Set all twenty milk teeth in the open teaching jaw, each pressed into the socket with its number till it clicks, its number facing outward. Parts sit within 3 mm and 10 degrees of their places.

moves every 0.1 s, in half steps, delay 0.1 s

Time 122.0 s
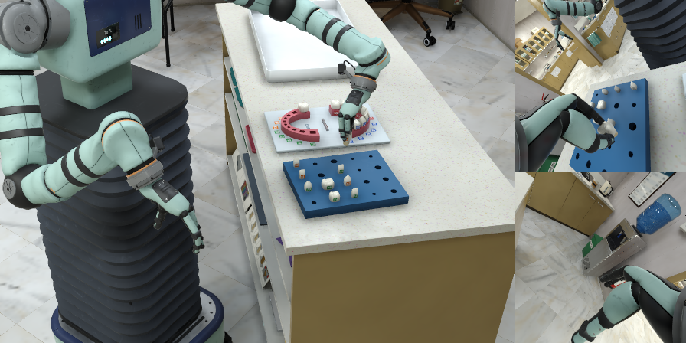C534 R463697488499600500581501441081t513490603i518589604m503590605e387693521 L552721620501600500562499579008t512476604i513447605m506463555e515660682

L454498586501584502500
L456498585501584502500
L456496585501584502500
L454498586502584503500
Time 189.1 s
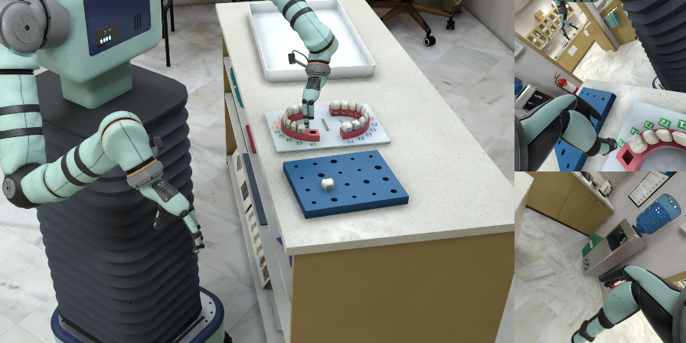C534 R463696488500600500581500441081t513490603i518589604m503590605e387693521 L533725634500600501514500599020t512483605i512437605m506464562e500651709

L521494370499470498500
L519494371499470498500
L519494374499472498500
L515496383499474498500
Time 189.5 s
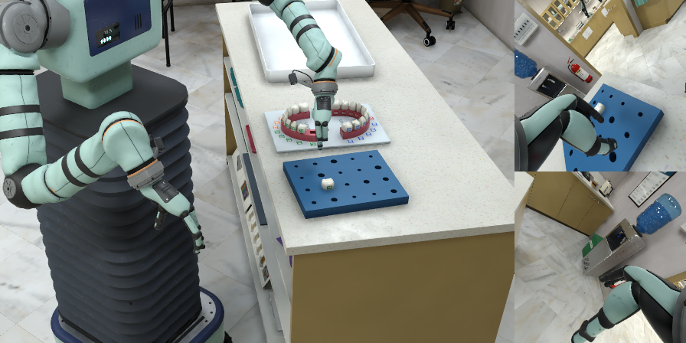C534 R464697488499600500581501441081t513490603i518589604m503590605e387693521 L539725606500600500492500600019t512483605i512438606m506464562e510660692

L512496396499476498500
L510502421499482498500
L507508447499488498500
L502510474499492498500
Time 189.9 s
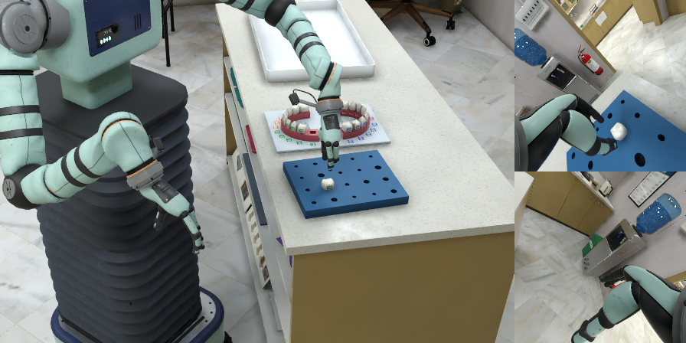C534 R463697488499600500581501441081t513490603i518589604m503590605e387693521 L541726588500600500479500598019t512483605i512438606m506464562e513666677

L498508494
L498506501
hold
hold
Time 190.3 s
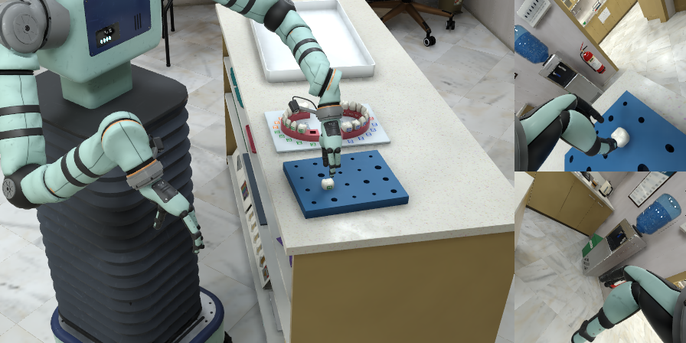C534 R463697488500600500581501441081t513490603i518589604m503590605e387693521 L541728587500600500477500597019t512483605i512438606m506464562e513667676

L498496501
L497500502
L498516504
L498532504
L497536502
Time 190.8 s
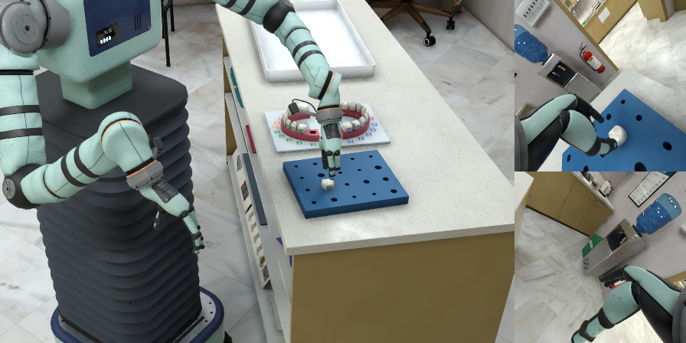C534 R463697488500600500581501441081t513490603i518589604m503590605e387693521 L541732587500600500477500597019t512483605i512438606m506464562e511669676

L498534501t500496500i500504500
L498524501t500494500i500506500
L498514501i500506500
Lt500494500i500507500
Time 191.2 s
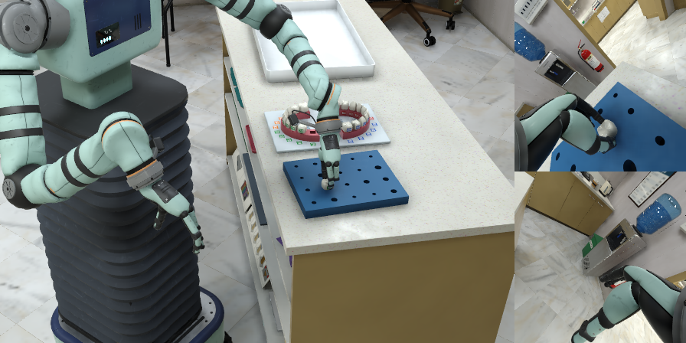C534 R463697488500600500581501441081t513490603i518589604m503590605e387693521 L541738587500600500477500597013t512479605i512443606m506464562e510672674

Lt500498499i500503499
Lt501494498i501506498m500500499
Lt501493498i501508498m500500497
L498490501t501492498
L498480501m500500497
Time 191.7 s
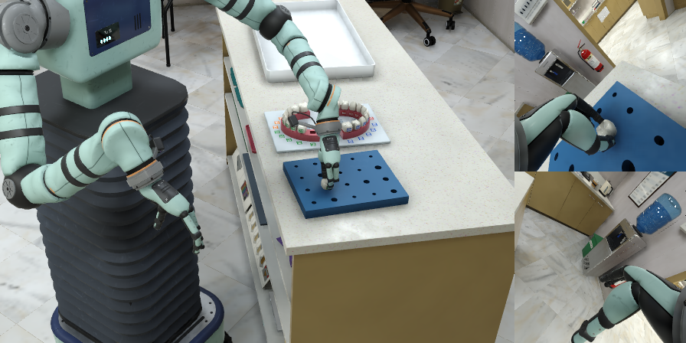C534 R463697488499600500581501441081t513490603i518589604m503590605e387693521 L541738587500600500477500597011t512478604i512445606m506464560e510672674

L498466501m500500497
L498456501
L498450501
L498450504501502502500m500500497
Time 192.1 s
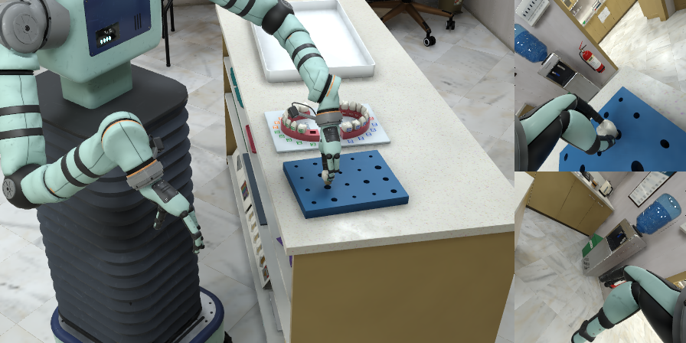C534 R463697488500600500581501441081t513490603i518589604m503590605e387693521 L541729587500600500477500597011t513478604i512444606m506463557e512668677

L497460524501504502500
L494472552500506500500
L491480583500510500500
L489486609500514500500
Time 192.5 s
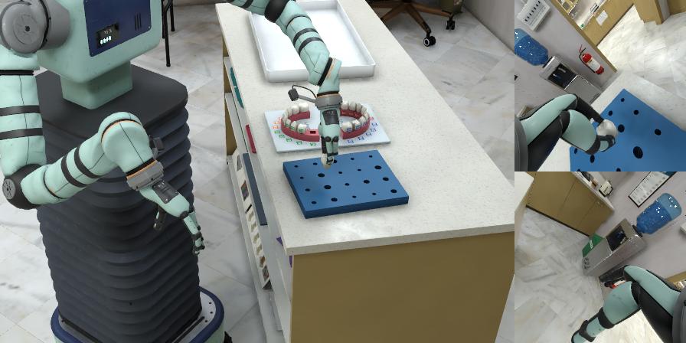C534 R463697488500600500581501441081t513490603i518589604m503590605e387693521 L540723598501600500482500598011t513478604i512444606m506463555e512661687

L488492619500514500500
L490496618500514500500
L490500618501514502500
L489500616501514502500
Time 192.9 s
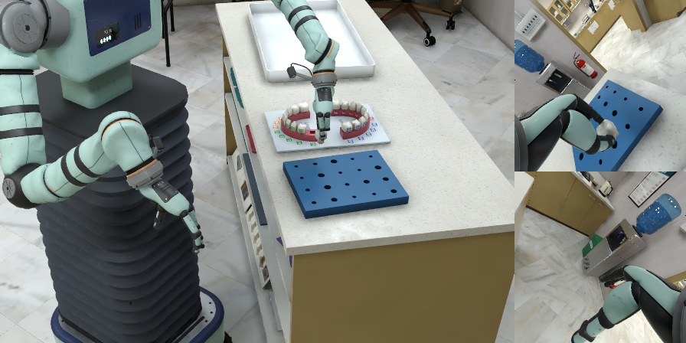C534 R463697488500600500581501441081t513490603i518589604m503590605e387693521 L538722624501600500493500600011t513478604i512444606m506463555e505649705

L491498608501514502500
L492498595501512502500
L492504573500508500500
L494508548500506500500
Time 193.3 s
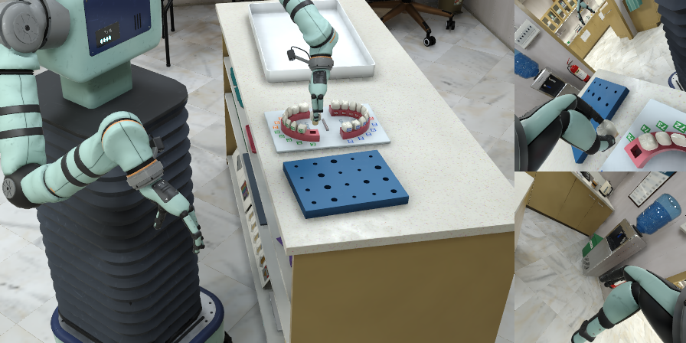C534 R463697488500600500581501441081t513490603i518589604m503590605e387693521 L537723645501600500501500600011t513478604i512444606m506463555e497642715

L497508524
L497508507
hold
hold
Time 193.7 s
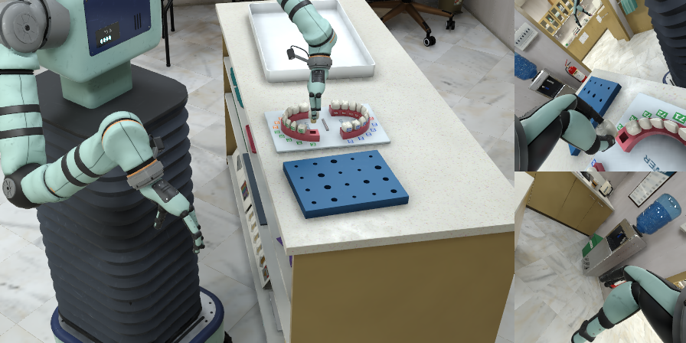C534 R464697488499600500581501441081t513490603i518589604m503590605e387693521 L536725648500600500503500600011t513478604i512444606m506463555e496644716

hold
L498512501500498500500
L500528500
L499528498500498500500
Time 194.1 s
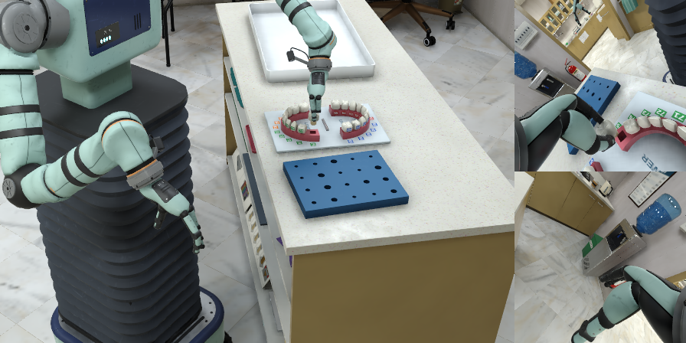C534 R463697488500600500581500441081t513490603i518589604m503590605e387693521 L537728648500600500502500600011t513478604i512444606m506463555e496647715

L497522499
L497520499
L497518499t500495499i501506498m500499500
L497516499t500498500i500502500m500499500
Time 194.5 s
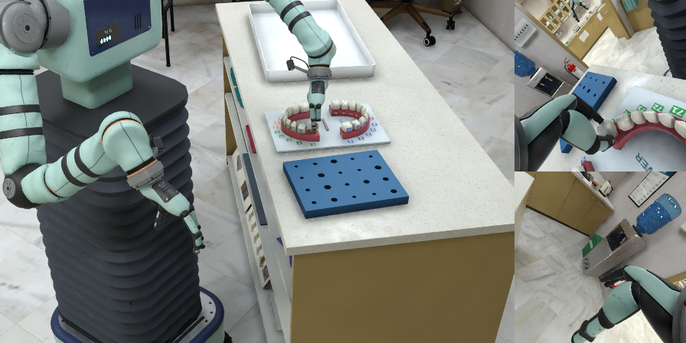C534 R463697488499600500581501441081t513490603i518589604m503590605e387693521 L537734648500600500501500600011t513478604i512444606m506463555e495651714

L497514499t500501500i500499500m500501500
L498506501t500501500i500499500m500501500
L498498501t500502500i500498500
L498480504t500503500i500498500
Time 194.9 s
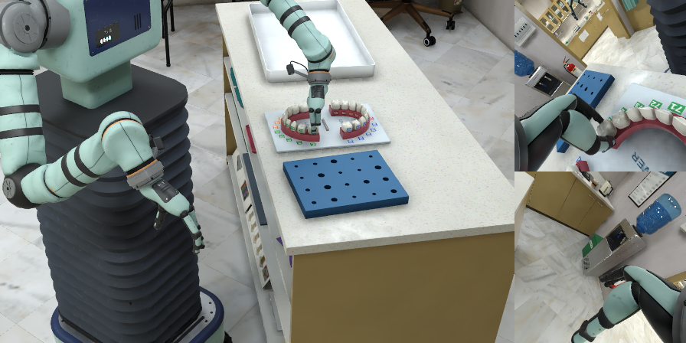C534 R463697488499600500581501441081t513490603i518589604m503590605e387693521 L537736648500600500501500600014t512479604i512442606m506464555e495653713

L497464509t500504500i500497500
L497470521t500502500
L497484531i500497500m500500503
L497500521i500499500m500500505
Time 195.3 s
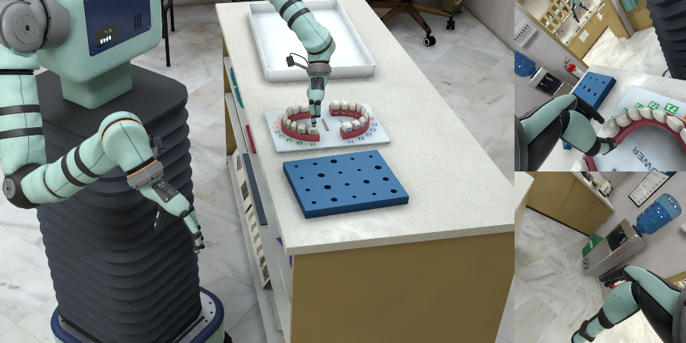C534 R463697488500600500581501441081t513490603i518589604m503590605e387693521 L536731652500600500501500600018t512482604i512439606m506464555e494648716

L498512508m499500505
L498518501m499500505
L498522501
L498522501
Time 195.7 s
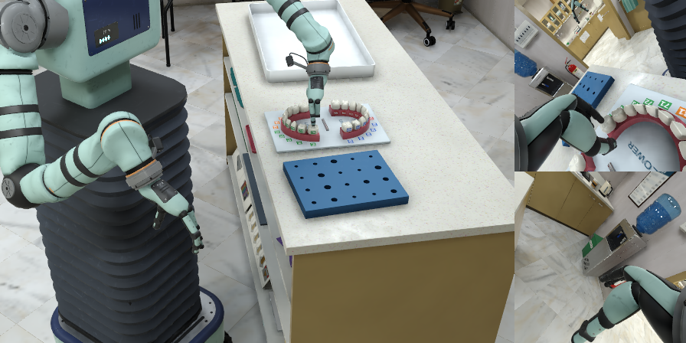C534 R463697488500600500581500441081t513490603i518589604m503590605e387693521 L536732652500600499501501600017t512482604i512440605m505464561e493650716

hold
Li501498501
Li501497501
L497516507t501503500i501494501
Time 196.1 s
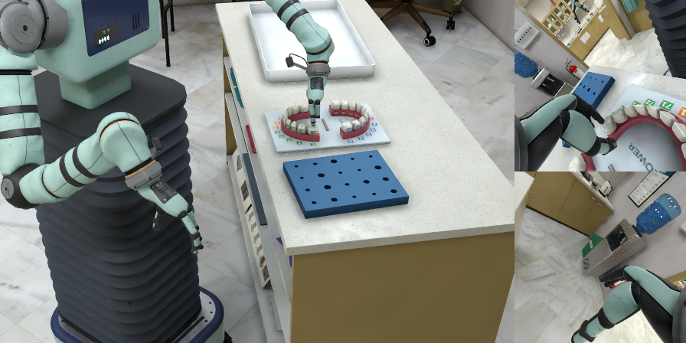C534 R463697488500600500581500441081t513490603i518589604m503590605e387693521 L536732652500600498501502600017t512482604i513441605m505464562e493650716

L497494507t501508500i501487501
L499466506t500513500i501479500
L500440500t500517500i501478499
L492430498t500519500i500484499
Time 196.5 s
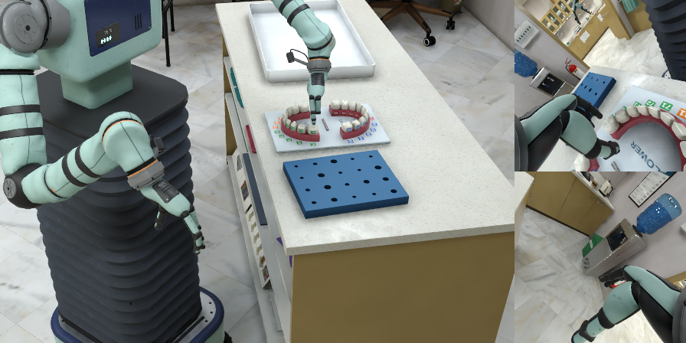C534 R464697488499600500581501441081t513490603i518589604m503590605e387693521 L537726653500600500501500600038t513494605i514421605m505464562e494644718

L467430491t500517498i499489498
L444434485t500510498
L434436482
L436438480
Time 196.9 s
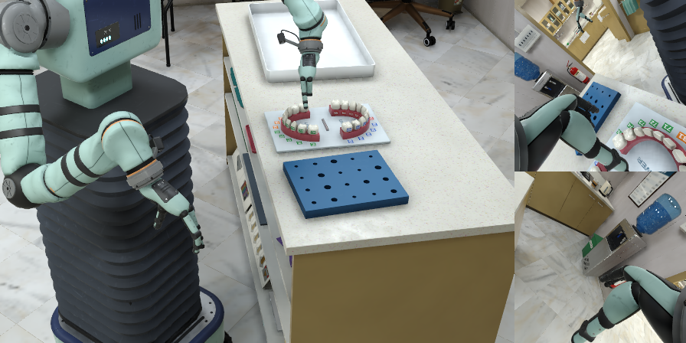C534 R463697488500600500581500441081t513490603i518589604m503590605e387693521 L527711650501600500501500600058t513510603i513414605m505464562e493625720

L444446485t500501500i500497499
L451456485i500497499e491442494
L456462484e476484514
L471472493e476502518
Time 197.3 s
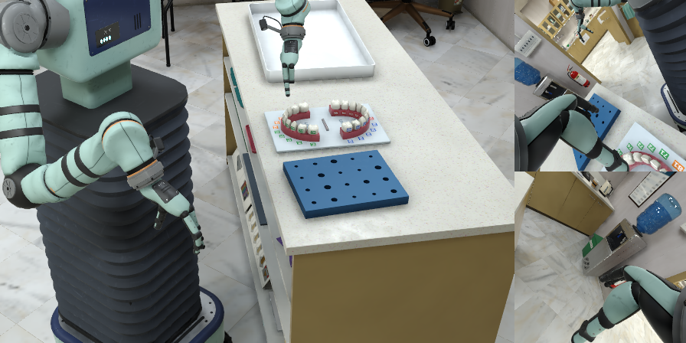C534 R464697488499600500581501441081t513490603i518589604m503590605e387693521 L516702646500600500501500600060t513511603i513412604m505464562e491612719

L488486501e490502507
hold
hold
hold
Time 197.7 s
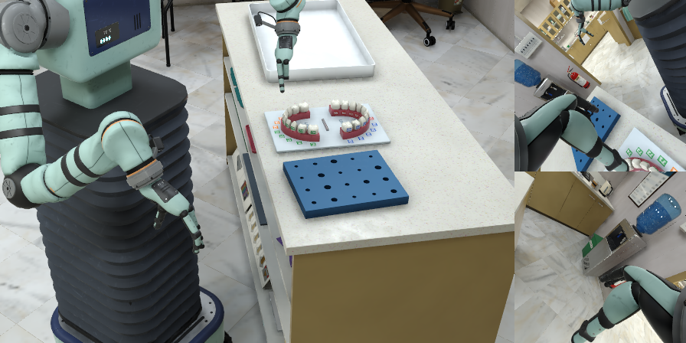C534 R463697488499600500581501441081t513490603i518589604m503590605e387693521 L515700646500600500501500600060t513511603i513412604m505464562e490612720

hold
hold
hold
hold
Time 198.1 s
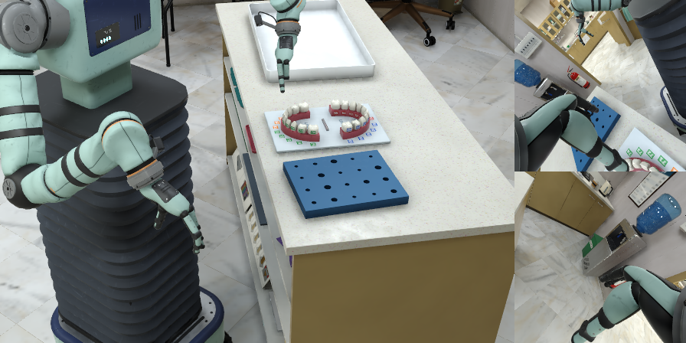C534 R463697488500600500581500441081t513490603i518589604m503590605e387693521 L515700646500600500501500600060t513511603i513412604m505464562e489612720

hold
hold
hold
hold
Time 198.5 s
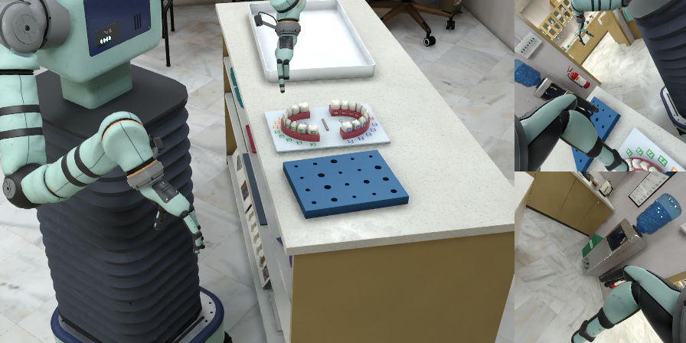C534 R464697488499600500581501441081t513490603i518589604m503590605e387693521 L515700646500600500501500600060t513511603i513412604m505464562e490612720

hold
hold
hold
hold
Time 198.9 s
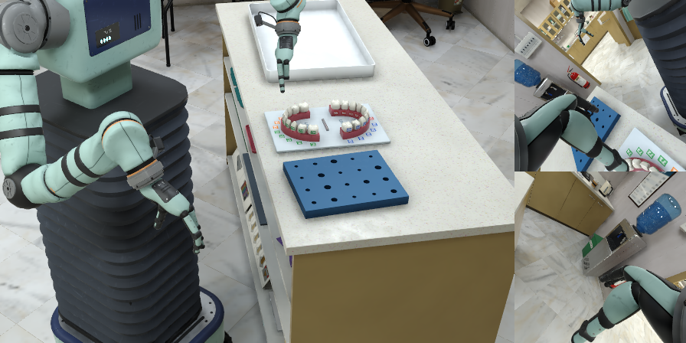C534 R463697488500600500581501441081t513490603i518589604m503590605e387693521 L515700646500600500501500600060t513511603i513412604m505464562e490612720

done
